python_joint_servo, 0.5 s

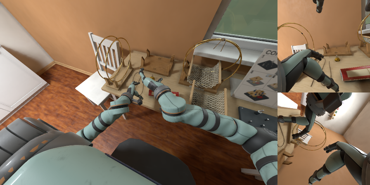R joints 59 23 -67 120 1 -64 22, 447 125 1014, 94 19 -30, -10 95 30, 81, tips 13 -10 103, 18 89 104, 3 90 105. L joints -1 23 -22 134 1 -74 100, 437 187 872, 55 -36 -75, -77 -57 -30, 81, tips 13 10 103, 18 -89 104, 3 -90 105. Torso joints 240. Base. Head 24 49. Camera 128 33 1354, 50 27 -82, 40 -91 -5
right.servo_j([1.038, 0.404, -1.165, 2.088, 0.020, -1.123, 0.379])
right.gripper.move(0.081)
right.move_thumb(0.013, -0.010, 0.103)
right.move_index(0.018, 0.089, 0.104)
right.move_middle(0.003, 0.090, 0.105)
left.servo_j([-0.021, 0.408, -0.384, 2.336, 0.013, -1.283, 1.753])
left.gripper.move(0.081)
left.move_thumb(0.013, 0.010, 0.103)
left.move_index(0.018, -0.089, 0.104)
left.move_middle(0.003, -0.090, 0.105)
torso.move(0.240)
base.move(0.000, 0.000, 0.000)
head.move(0.416, 0.851)

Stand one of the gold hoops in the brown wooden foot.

right.servo_j([1.037, 0.404, -1.165, 2.090, 0.020, -1.126, 0.379])
left.servo_j([-0.023, 0.408, -0.385, 2.338, 0.011, -1.283, 1.754])
left.move_middle(0.003, -0.089, 0.105)
base.move(0.046, -0.011, 0.296)
